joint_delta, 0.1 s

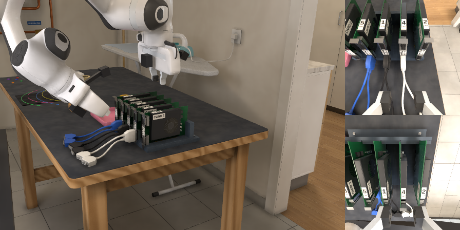R joints 23 27 14 91 -7 61 -148, 624 37 212, 3 3 -100, 13 -99 -2, 29. L joints 2 5 50 141 -86 45 -50, 435 12 140, 75 12 -65, 14 -99 -2, 30. Camera 187 -991 475, 41 85 -32, 91 -42 3

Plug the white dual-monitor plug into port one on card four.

done
